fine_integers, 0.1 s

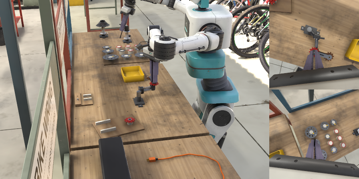R 526 -443 215, 32 -13 -94, -35 -94 2, 4. L 321 147 96, 0 0 -100, 62 -78 0, 8. Base. Camera 346 1775 799, 4 -91 -42, -100 -4 -2
52628,-44271,21508,29737,-5255,5231,419,32138,14736,9631,-29658,-10330,-65,829,0,0,0

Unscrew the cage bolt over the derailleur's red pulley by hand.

52604,-44288,21526,29741,-5256,5235,43,32088,14602,9727,-26415,-16961,76,0,1,0,0
